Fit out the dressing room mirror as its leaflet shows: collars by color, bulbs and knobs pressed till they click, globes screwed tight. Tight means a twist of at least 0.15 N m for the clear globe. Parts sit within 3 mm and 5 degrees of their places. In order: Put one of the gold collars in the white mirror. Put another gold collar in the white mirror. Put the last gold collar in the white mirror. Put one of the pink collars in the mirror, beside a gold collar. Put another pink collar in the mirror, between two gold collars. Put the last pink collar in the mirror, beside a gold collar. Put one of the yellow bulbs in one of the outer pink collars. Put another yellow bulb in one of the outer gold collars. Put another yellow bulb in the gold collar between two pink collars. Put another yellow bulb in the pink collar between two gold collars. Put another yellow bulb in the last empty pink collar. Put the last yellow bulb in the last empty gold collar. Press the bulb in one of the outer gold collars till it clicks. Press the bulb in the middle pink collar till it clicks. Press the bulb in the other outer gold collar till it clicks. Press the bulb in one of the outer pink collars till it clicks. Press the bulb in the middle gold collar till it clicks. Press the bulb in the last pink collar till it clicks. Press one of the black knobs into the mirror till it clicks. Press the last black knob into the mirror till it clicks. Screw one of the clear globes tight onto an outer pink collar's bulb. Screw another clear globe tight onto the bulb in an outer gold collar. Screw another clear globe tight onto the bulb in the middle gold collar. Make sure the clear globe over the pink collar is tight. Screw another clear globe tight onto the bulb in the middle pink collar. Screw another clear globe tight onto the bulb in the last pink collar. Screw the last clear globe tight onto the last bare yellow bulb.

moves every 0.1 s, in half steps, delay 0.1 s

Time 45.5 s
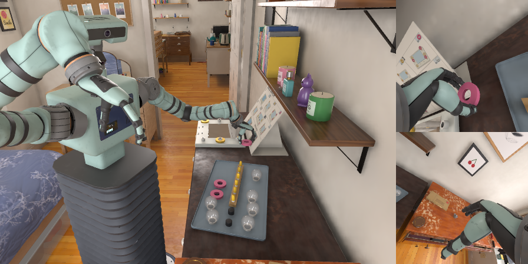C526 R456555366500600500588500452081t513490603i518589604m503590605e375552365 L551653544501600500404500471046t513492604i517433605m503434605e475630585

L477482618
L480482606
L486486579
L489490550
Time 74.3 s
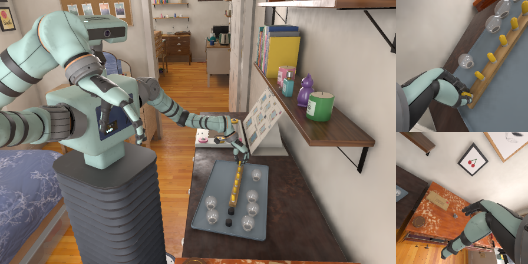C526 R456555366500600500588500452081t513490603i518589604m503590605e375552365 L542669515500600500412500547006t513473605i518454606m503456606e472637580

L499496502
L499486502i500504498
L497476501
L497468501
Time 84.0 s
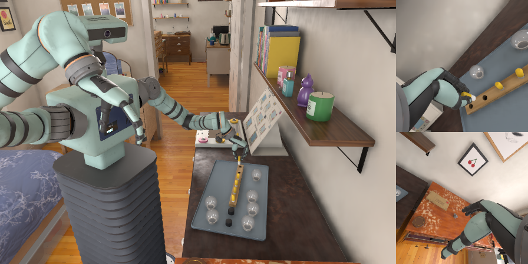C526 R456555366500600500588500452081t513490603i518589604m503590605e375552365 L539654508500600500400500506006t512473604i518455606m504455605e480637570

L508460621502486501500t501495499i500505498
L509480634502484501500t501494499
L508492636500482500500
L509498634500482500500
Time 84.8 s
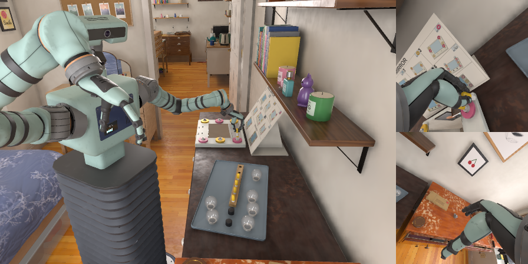C526 R456555366500600500588500452081t513490603i518589604m503590605e375552365 L544647564500600499402500481006t512473605i518455606m504455605e462626597

L508498633501480498500e467492519
L509498634501480498500e475494513
L509498634503480499500e485490512
L508498633503482499500
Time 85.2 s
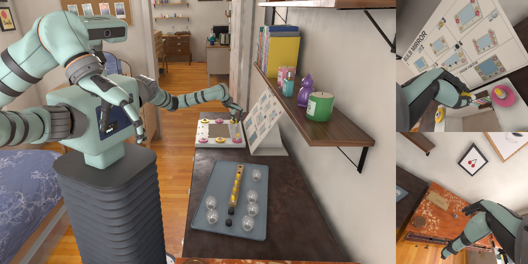C526 R456555366500600500588500452081t513490603i518589604m503590605e375552365 L546647593500600499406499467006t512473605i518455606m504455605e455623603

L508498633503482499500
L508500633503482499500
L508502633503484499500
L507508623503486499500t502495499
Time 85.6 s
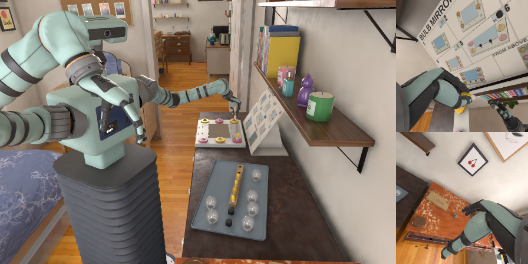C526 R456555366500600500588500452081t513490603i518589604m503590605e375552365 L549647623500600499411499455006t512473605i518455606m504455605e455619605

L506514606503488499500
L503522573503492499500
L501524539503494499500
L499512516
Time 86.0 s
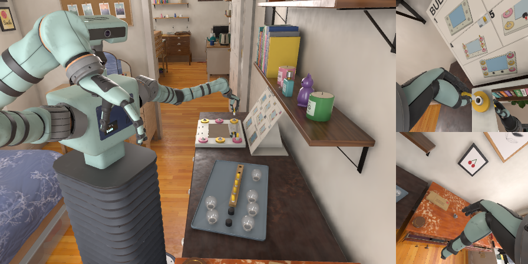C526 R456555366500600500588500452081t513490603i518589604m503590605e375552365 L550651643500600499414499449006t513473605i518455606m504455605e462615605

L498502503
Lt502496498
hold
hold
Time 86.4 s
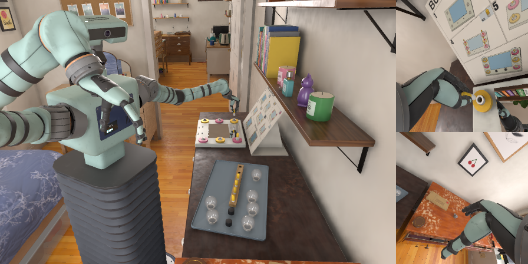C526 R456555366500600500588500452081t513490603i518589604m503590605e375552365 L550653644500600500415500448006t513473605i518455606m504455605e463615604

Lt501495499
L498496499
hold
hold
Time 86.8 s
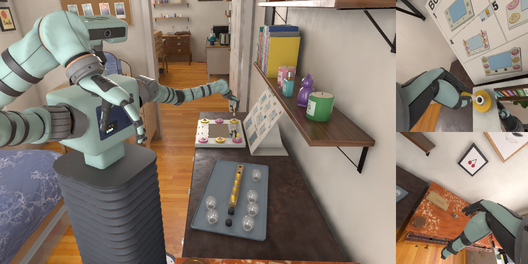C526 R456555366500600500588500452081t513490603i518589604m503590605e375552365 L550653644500600500415500448006t513473604i518455606m504455605e463615604

L499510497502500501500
L502524497504500505500
L501528498
L498526499
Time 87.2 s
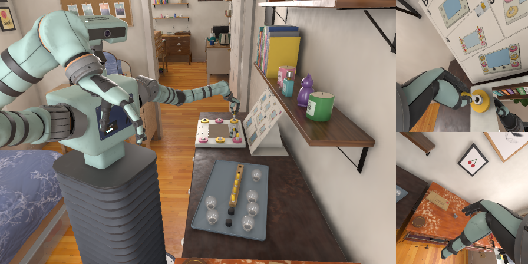C526 R456555366500600500588500452081t513490603i518589604m503590605e375552365 L551657644497600502415499448006t513473604i518455606m504455605e464616603

L498520499
L496516500
L496506500
hold
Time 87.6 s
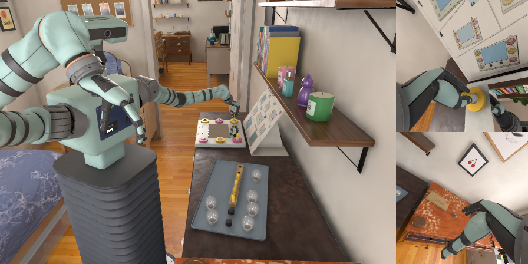C526 R456555366500600500588500452081t513490603i518589604m503590605e375552365 L551662644497600502415499448006t513473604i518455606m504455605e464617602

hold
Lt501496499i499503499
L498496499502498501500t500499500i500501500
L498496499502496501500t500501500i500499500m500499500
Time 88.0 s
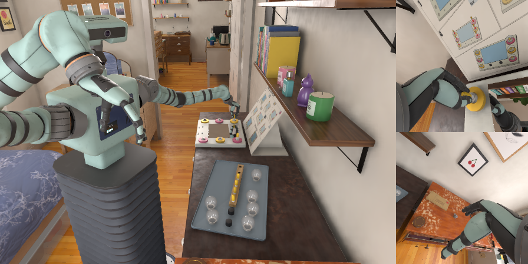C526 R456555366500600500588500452081t513490603i518589604m503590605e375552365 L551662644497600502415499448006t513473604i518455606m504455605e464618602

Lt500502500i500499500m500498500
L497498501498498499500t500502500i500498500m500497500
L497496501498496499500t500503500i500497500m500497500
L497492501t500505500i500493500m500493500
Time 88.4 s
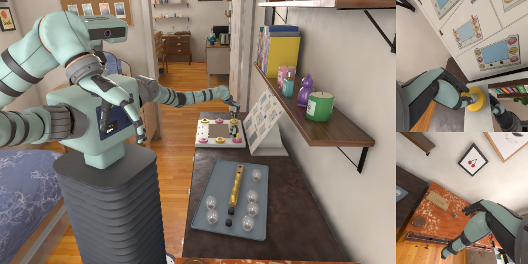C526 R456555366500600500588500452081t513490603i518589604m503590605e375552365 L551662644497600502416499446010t513475605i518453606m504453605e464618602

L498486499t500510500i500486499m500487500
L498472499t500514500i500482499m500485500
L497456493t500511500m500486501
L494446465500506500500t500505500m500491500
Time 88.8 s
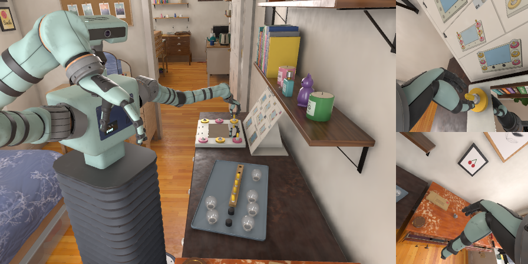C526 R456555366500600500588500452081t513490603i518589604m503590605e375552365 L551658644497600502417499445035t513486605i518438605m504439605e464617602

L490446430500512500500
L487462397500520500500
L486482377500528500500i499500500
L484496369497534501500
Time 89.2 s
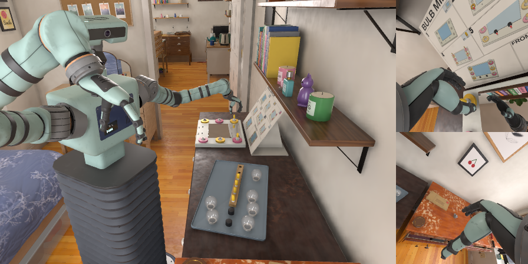C526 R456555366500600500588500452081t513490603i518589604m503590605e375552365 L549649630498600503412500452044t513489605i518433605m504433605e458618605

L485502367496538502500
L487502368496540502500
L485502367496542500500e495520490
L484500369496544500500e501520487
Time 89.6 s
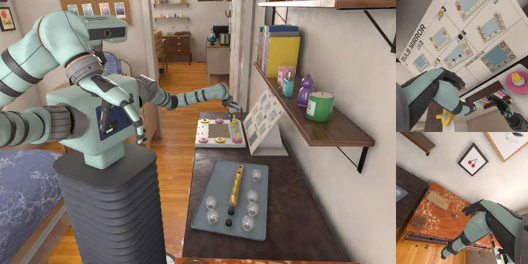C526 R456555366500600500588500452081t513490603i518589604m503590605e375552365 L546649597498600504402499482044t513489605i517433605m504433605e453622604

L484502369496544502500
L485502367496546502500
L485500367496546500500
L485502367496546500500e532514475
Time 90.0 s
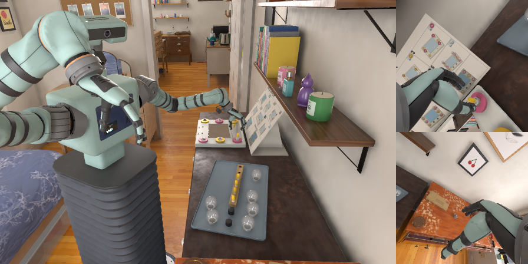C526 R456555366500600500588500452081t513490603i518589604m503590605e375552365 L543650568499600503401499515044t513489605i517433605m504433605e455625601

L487502368497546501500e541516469
L487502368497546501500e547514464
L485500367497546501500e550514458
L484500369497544501500e554516452
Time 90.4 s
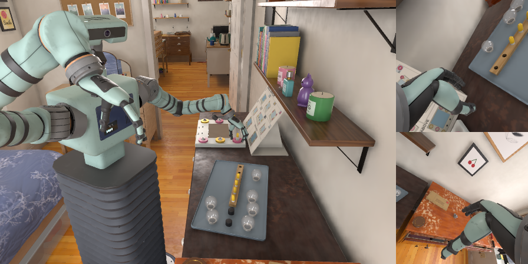C526 R456555366500600500588500452081t513490603i518589604m503590605e375552365 L540651539500600502412499547044t513489605i517433605m504433605e464628595

L484500369494542501500e555518443
L485502367494538501500e555518433
L486504370497536501500e553518425
L486512380498532499500
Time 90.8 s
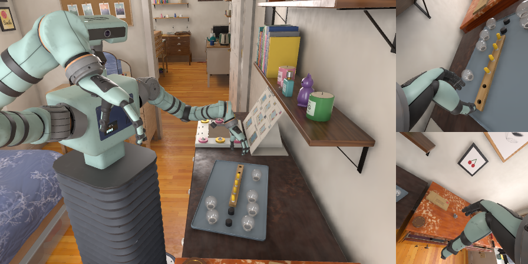C526 R456555366500600500588500452081t513490603i518589604m503590605e375552365 L537652511500600501430499571044t513489605i517433605m504433605e476631583

L488520395498526499500
L492526431497518501500
L495526463497510501500
L495516485
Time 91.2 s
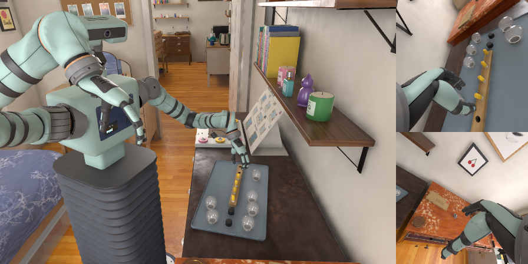C526 R456555366500600500588500452081t513490603i518589604m503590605e375552365 L536657492500600501442499582044t513489605i517433605m504433605e483635569

L497504498498502499500
L499498502
hold
hold
hold
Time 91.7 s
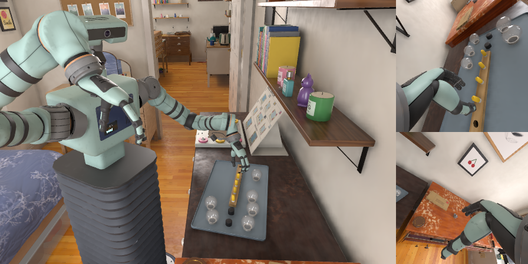C526 R456555366500600500588500452081t513490603i518589604m503590605e375552365 L535659490500600500444500583044t513489605i517433605m504433605e483636567

hold
L498498503
hold
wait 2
L499512502t500495500i500505500m500505500
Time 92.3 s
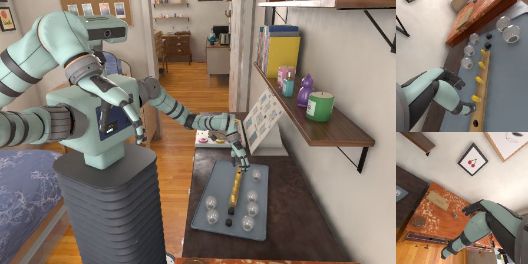C526 R456555366500600500588500452081t513490603i518589604m503590605e375552365 L535659491500600500444500583044t513489605i517433605m504433605e482636567

L499526502
L499530502t500495500
L499528502t500495500i500504500m500505500
L498524503t500495499i500504500m500504500
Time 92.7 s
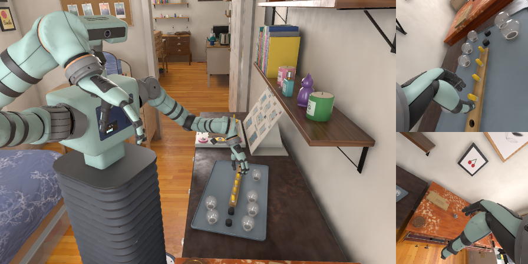C526 R456555366500600500588500452081t513490603i518589604m503590605e375552365 L535664491500600500444500583035t513485605i517437605m504437605e481638567

L499518502i500504500m500504500e488512492
L497508501t500496500i500504500m500504500
Lt500497500i500504500m500504500
Li500504500m500504500
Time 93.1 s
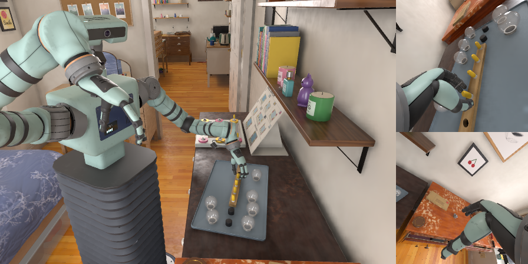C526 R456555366500600500588500452081t513490603i518589604m503590605e375552365 L535669491500600500444500583026t513480604i517442605m504442605e478640566

Lt500496500i500504500m500504500
Li500504500m500504500
Lt500496500i500504500m500504500
Lt500496500i500504500m500505500
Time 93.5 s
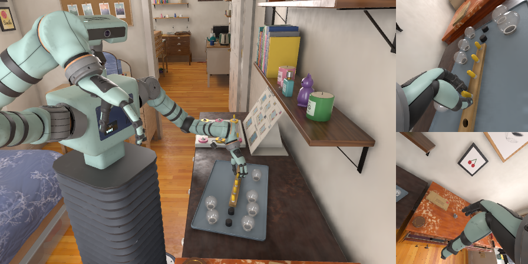C526 R456555366500600500588500452081t513490603i518589604m503590605e375552365 L535669491500600500444500583017t513476604i517447605m504447605e478640566

Lt500496500i500504500m500505500
Lt500496500i500504500m500505500
Lt500496500i500505500m500505500
Lt500501500i500502500m500505500
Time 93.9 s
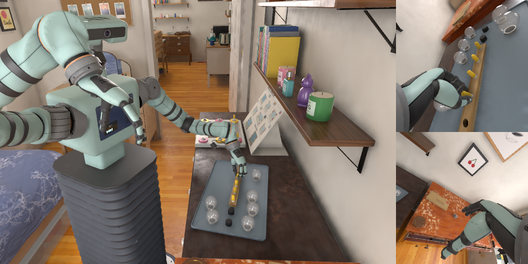C526 R456555366500600500588500452081t513490603i518589604m503590605e375552365 L535669491500600500444500583008t513472604i517451605m504452605e478640566

L499498502t500498500m500500499
L499496502t500493498i500503498m500500499
L499488502t500493498i500502499
L499476502i500503499m500501500
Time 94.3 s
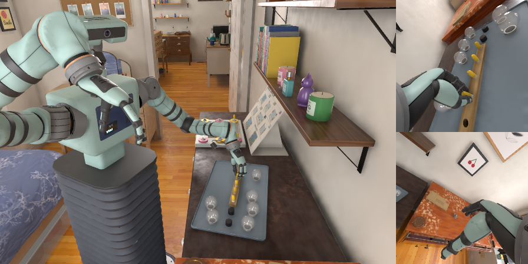C526 R456555366500600500588500452081t513490603i518589604m503590605e375552365 L535669491500600500444500583007t513473605i517452606m504454605e478640566

L499466502t500496499
L498458506500498500500i500504499m500502499
L495448530500492500500
L489440555500484500500
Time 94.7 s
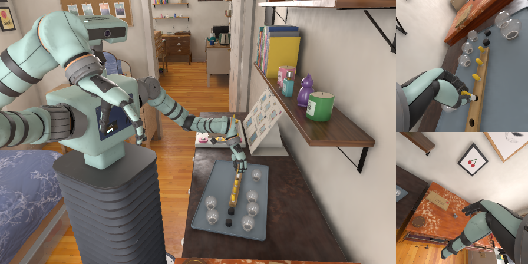C526 R456555366500600500588500452081t513490603i518589604m503590605e375552365 L535662491500600500444500583006t513471604i518452605m504453605e481637567

L484452585500474500500t500495499e476480563
L482468610500466500500t501494499i500504499e454484575
L480484620500462500500e439486577
L480494620500458500500t501494498e430488572
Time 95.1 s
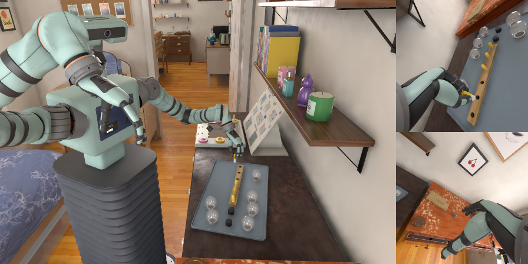C526 R456555366500600500588500452081t513490603i518589604m503590605e375552365 L533652509500600500429500571006t513471605i518452605m504454605e475633581

L480498620502454501500i499505498e427488563
L481498619502452501500e423488553
L481498619502452501500e423488546
L479500622502454501500e421490538
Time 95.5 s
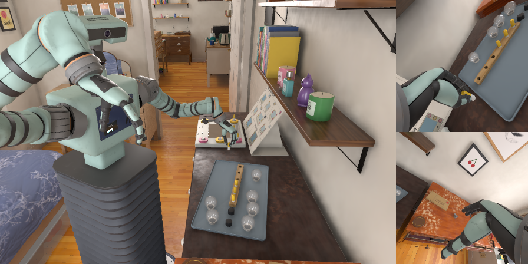C526 R456555366500600500588500452081t513490603i518589604m503590605e375552365 L529651535500600499410501543005t513471604i518452605m504454605e459631595

L481500623502456501500e424492530
L482500621502458501500e428492523
L481502611502464501500
L484500596503472499500
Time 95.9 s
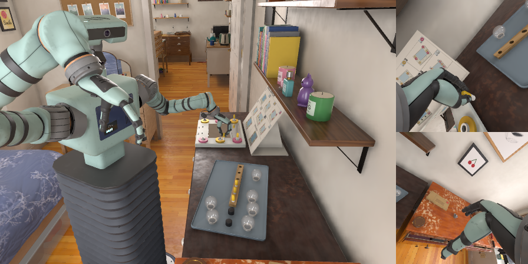C526 R456555366500600500588500452081t513490603i518589604m503590605e375552365 L525652561500600499401500512005t513471604i518452605m504454605e442629602

L488502571503482499500
L490502546502488501500
L495500523
hold
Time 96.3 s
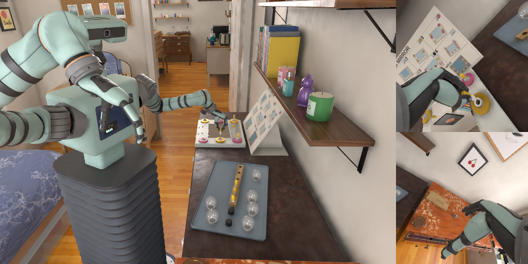C526 R456555366500600500588500452081t513490603i518589604m503590605e375552365 L523652577500600500400500496005t513471604i518452605m504454605e434627604

L499498502501500498500
hold
hold
L496512500497500498500
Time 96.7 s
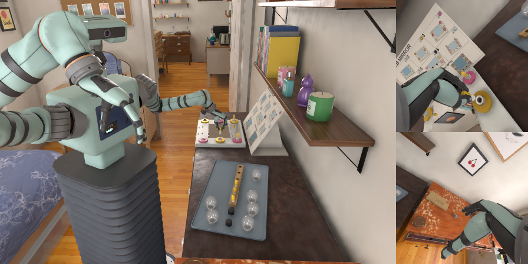C526 R456555366500600500588500452081t513490603i518589604m503590605e375552365 L523652578500600500400500496005t513471604i518452605m504454605e433627604

L496526500493500496500
L497526501
L497522501
L498520499498500499500
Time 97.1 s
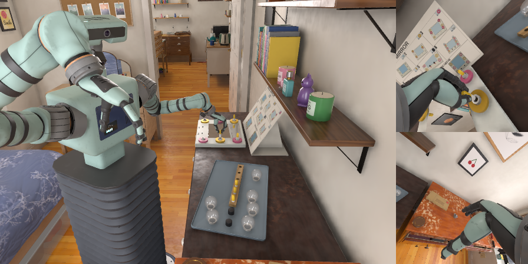C526 R456555366500600500588500452081t513490603i518589604m503590605e375552365 L522657577502600497400502496005t513471604i518452605m504454605e430630602

L498516499
L497508501
hold
hold
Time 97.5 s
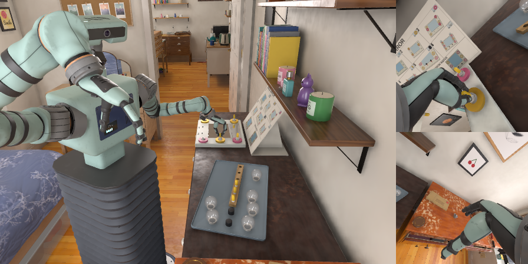C526 R456555366500600500588500452081t513490603i518589604m503590605e375552365 L522661577502600496400502496005t513471604i518452605m504454605e429632600

hold
L500498500500498500500t500497499i500502499
Lt500501500i500501500m500501500
L497496501500496500500i500499500m500499500
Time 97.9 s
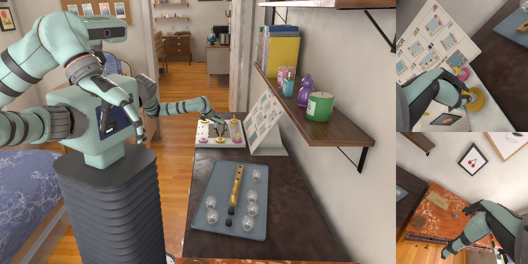C526 R456555366500600500588500452081t513490603i518589604m503590605e375552365 L522661577502600497400502495006t513471604i518452605m504454605e429632600

Lt500502500i500498500m500498500
L497496501500498500500t500502500i500497500m500497500
L500496500500496500500t500503500i500497500m500496500
L500494500t500508500i500491500m500490500
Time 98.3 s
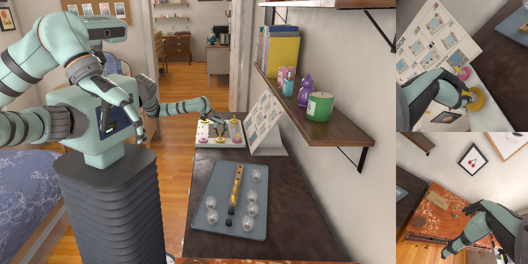C526 R456555366500600500588500452081t513490603i518589604m503590605e375552365 L522661577502600497400502493010t513473604i518450605m504452605e429633600

L497488501t500513500i500487500m500485500
L497472501t500513500i500485500m500484501e504494505
L499456494500502500500i500490500
L502450463500506500500m500494500
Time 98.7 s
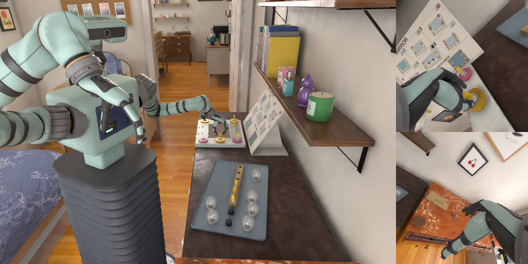C526 R456555366500600500588500452081t513490603i518589604m503590605e375552365 L522660577502600497400502492029t513482605i518440606m503441605e430632601

L506454428500514500500
L509472397500524500500
L512494377500532500500
L513506371502540501500e575518472
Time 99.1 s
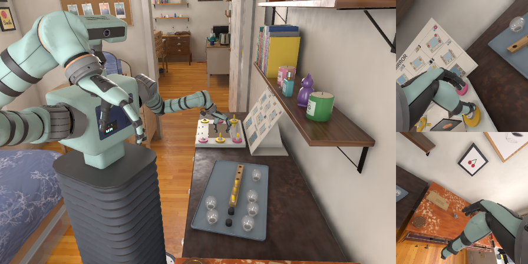C526 R456555366500600500588500452081t513490603i518589604m503590605e375552365 L524650563502600497400502503043t513488605i518433606m503433605e440629602

L513512368502544501500e577522461
L513512368500546500500e578520455
L512512370500548500500e577518447
L512512370500548500500e576518437
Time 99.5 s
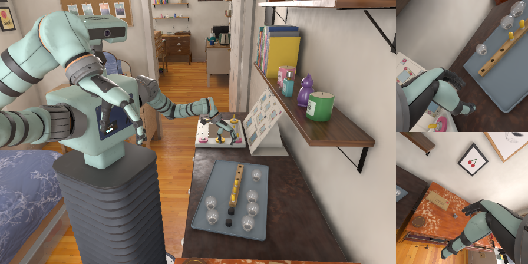C526 R456555366500600500588500452081t513490603i518589604m503590605e375552365 L527653534501600499406501534043t513489605i518433606m503433605e457633594

L510512369498548499500e574518429
L511512367498546499500e570518419
L512512370500542500500e564514410
L509510378500538500500e555508410
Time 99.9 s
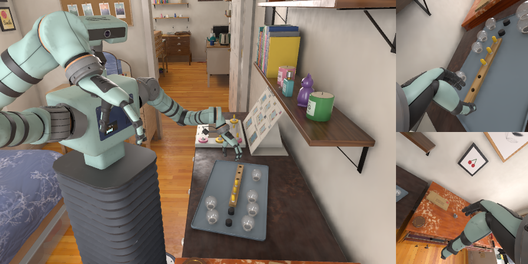C526 R456555366500600500588500452081t513490603i518589604m503590605e375552365 L530656505500600500423500564043t513489605i518433606m503433605e474637578

L508510391497530501500e544506416
L506506421497520501500e529504436
L503502450498512499500
L502500475498506499500
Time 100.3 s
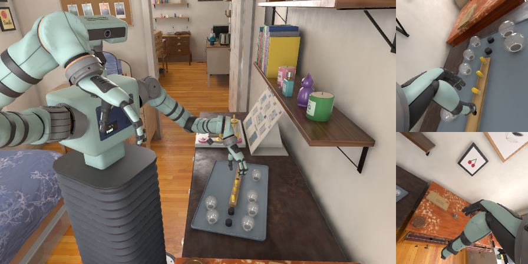C526 R456555366500600500588500452081t513490603i518589604m503590605e375552365 L532659482500600501440499580043t513489605i518433606m503433605e484638561

hold
L497496501
hold
L499500502t500497500i500503500m500502500
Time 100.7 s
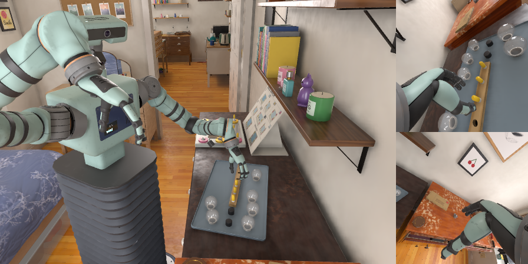C526 R456555366500600500588500452081t513490603i518589604m503590605e375552365 L532659479500600500442500581043t513489605i518433606m503433605e485638558

L499512502t500494500i500505500m500505500
L499526502i500505500
L499530502t500495500i500506500m500505500
L498530503t500496500i500506500m500505500
